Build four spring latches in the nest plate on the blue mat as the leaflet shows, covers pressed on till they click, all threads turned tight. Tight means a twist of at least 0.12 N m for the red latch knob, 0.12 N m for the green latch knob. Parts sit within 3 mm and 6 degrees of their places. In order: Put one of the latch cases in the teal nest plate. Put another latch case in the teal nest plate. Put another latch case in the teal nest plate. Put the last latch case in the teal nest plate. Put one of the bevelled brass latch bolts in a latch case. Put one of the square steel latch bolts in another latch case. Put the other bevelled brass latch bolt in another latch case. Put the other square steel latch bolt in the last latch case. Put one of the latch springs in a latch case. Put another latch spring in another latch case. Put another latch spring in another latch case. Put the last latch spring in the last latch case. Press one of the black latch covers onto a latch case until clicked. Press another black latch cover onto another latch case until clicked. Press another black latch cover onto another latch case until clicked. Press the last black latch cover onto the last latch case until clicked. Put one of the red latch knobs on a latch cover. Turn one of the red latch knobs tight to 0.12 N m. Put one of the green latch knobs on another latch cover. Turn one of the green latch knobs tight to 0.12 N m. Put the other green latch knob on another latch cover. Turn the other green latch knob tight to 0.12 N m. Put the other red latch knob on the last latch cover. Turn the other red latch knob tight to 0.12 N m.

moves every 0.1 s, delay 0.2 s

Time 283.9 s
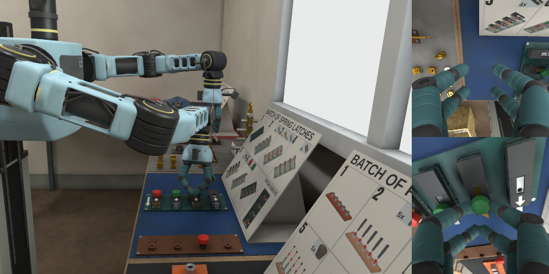C514 R497591468497597476599500486018t518483631i519517631m481504627r481493627e476533408 L507556525500600499511499401030t519523631i519477631m481477631r481523631e446508572

R493500506500576500500
R495500507500576500500
R497500508500576500500
R499500508500576501500
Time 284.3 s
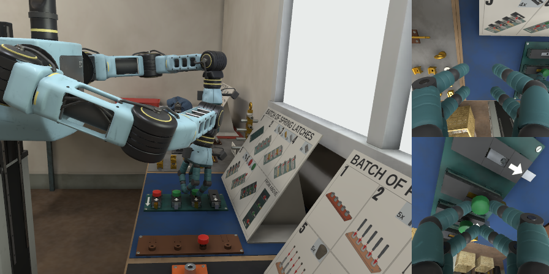C514 R494591469480597487554500416018t518483631i519517631m481504627r481493627e475535406 L507556525500600499511499401030t519523631i519477631m481477631r481523631e446508572

R501500508500576501500e490518482
R503500508500575501500
R505500507500575500500
R506500505500576500500
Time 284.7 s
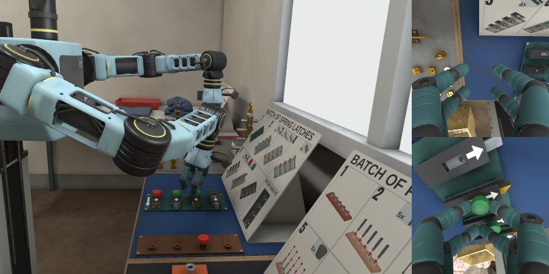C514 R494591473477597507472500404018t518483631i519517631m481504627r481493627e472540401 L507556525500600499511499401030t519523631i519477631m481477631r481523631e446508572

R507500504501576500500
R508500502501576500500
R508500500501575500500e488517494
R508500498501575500500
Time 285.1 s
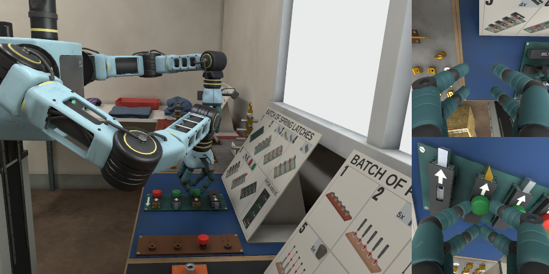C514 R497591476492597522405500468018t518483631i519517631m481504627r481493627e469545395 L507556525500600499511499401030t519523631i519477631m481477631r481523631e446508572

R508500496501576500500
R507500495500574500500
R505500494500566500500
R504500494500555499500
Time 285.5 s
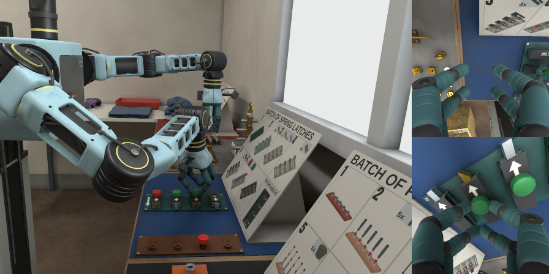C514 R500591475512597521413500550018t518483631i519517631m481504627r481493627e465551394 L507556525500600499511499401030t519523631i519477631m481477631r481523631e446508572

R502500496500536499500
R500500497
hold
hold
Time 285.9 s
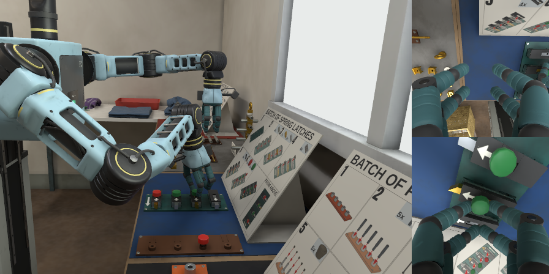C514 R502591474521597512452500588018t518483631i519517631m481504627r481493627e463554397 L507556525500600499511499401030t519523631i519477631m481477631r481523631e446508572

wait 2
R499500499500499500500t500508498i500488496m500495498r500505498
R499499500500495500500t500501500i500501500m500501500r500501500
R498498501500484500500t500498500i500502500m500502500r500498500
R497497502500470500500t500496500i500504500m500504500r500496500
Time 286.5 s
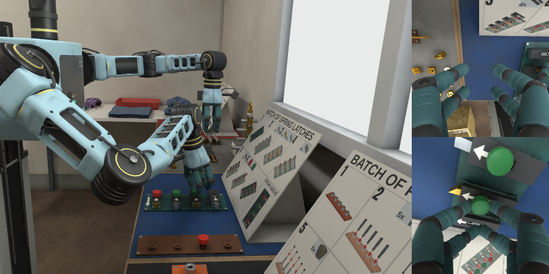C514 R502591473522597510457500590018t518483631i519517631m481505627r481493627e463554398 L507556525500600499511499401030t519523631i519477631m481477631r481523631e446508572

R495494504500453500500t500496500i500503500m500503500r500496500
R494493504500440500500m500503500
R492493504501431500500t500499500i500501500m500507502r500495502
R491495503501427500500m500510503r500493503
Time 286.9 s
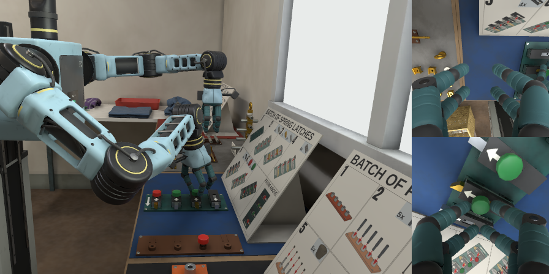C514 R501591474519597514439500579024t518480631i519521631m481507627r481490627e464553396 L507556525500600499511499401030t519523631i519477631m481477631r481523631e446508572

R490497501501426501500m500510503r500492503
R490498499500425500500m500508502r500493502
R491498497501425500500m500505502r500495501
R491499495501425500500m500504501e510487515
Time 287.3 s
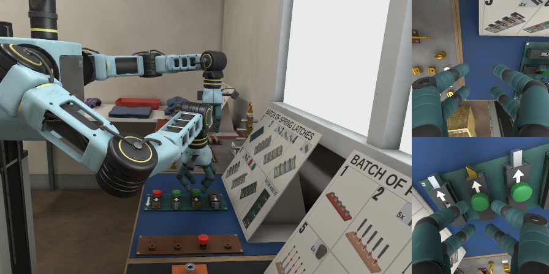C514 R498589476501597523400500505028t518478631i519522631m481516629r481484630e467547393 L507556525500600499511499401030t519523631i519477631m481477631r481523631e446508572

R492499493500425500500e509488518
R493499492500425500500r500498500
R495499491500425500500
R497499490500425500500
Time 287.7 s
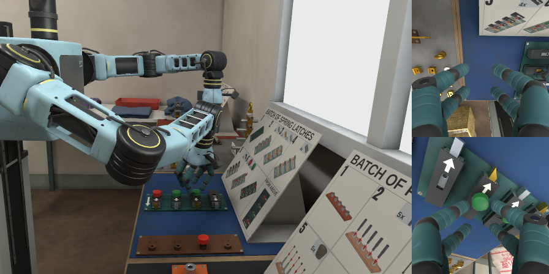C514 R495589475485597518423500436028t518478631i519522631m481521631r481479631e471543397 L507556525500600499511499401030t519523631i519477631m481477631r481523631e446508572

R499499490500425500500
R501499490500425500500
R503499491500425500500
R505499492499425500500
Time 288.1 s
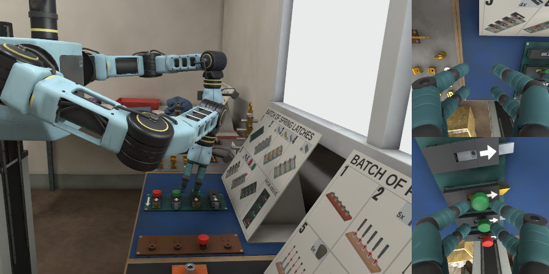C514 R494589471477597498508500400028t518478631i519522631m481522631r481478631e474537403 L507556525500600499511499401030t519523631i519477631m481477631r481523631e446508572

R506499493499426500500
R507499494499426500500
R508499496500425500500
R508500498500425501500e503490497
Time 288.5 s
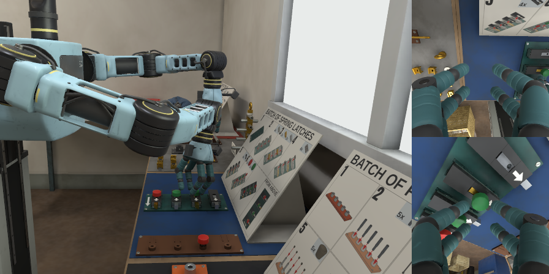C514 R495589469484597482573499432028t518478631i519522631m481522631r481478631e476532407 L507556525500600499511499401030t519523631i519477631m481477631r481523631e446508572

R509502500499425500500
R508505502499427500500
R507506503499434500500
R505506503500444500500
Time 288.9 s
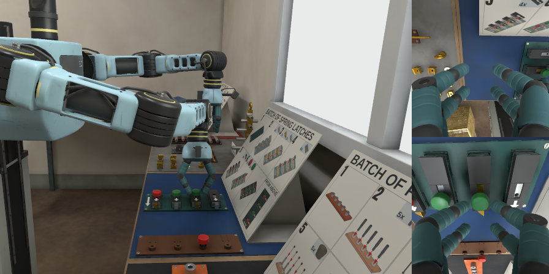C514 R499589468505597477598499520028t518478631i519522631m481522631r481478631e477528406 L507556525500600499511499401030t519523631i519477631m481477631r481523631e446508572

R502503502500463500500
hold
R499500500
R500500499500498500500
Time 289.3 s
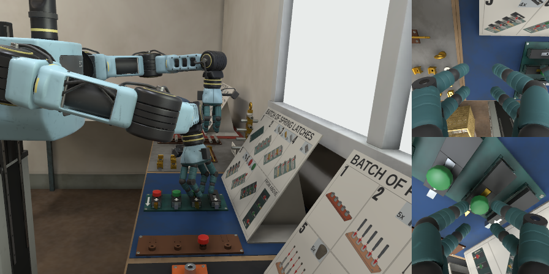C514 R501591469518597483568500573028t518478631i519522631m481522631r481478631e477525403 L507556525500600499511499401030t519523631i519477631m481477631r481523631e446508572

hold
R499499499
Rt500505500i500495500m500495500r500504500
hold
